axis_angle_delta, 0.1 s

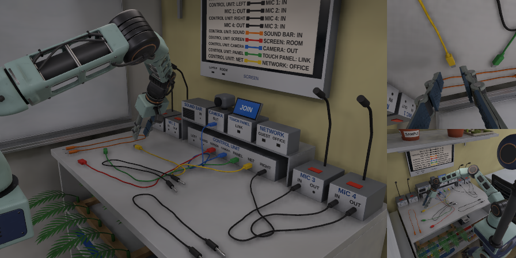R 597 359 895, 0 57 -82, -100 -1 -1, 36. Base. Camera -4 -707 1309, 59 74 -32, 78 -62 0

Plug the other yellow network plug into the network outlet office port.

position: 0.0 0.5 -1.2; rotation: 0.00 0.00 1.00 2.5
base: 0.0 0.0 0.0
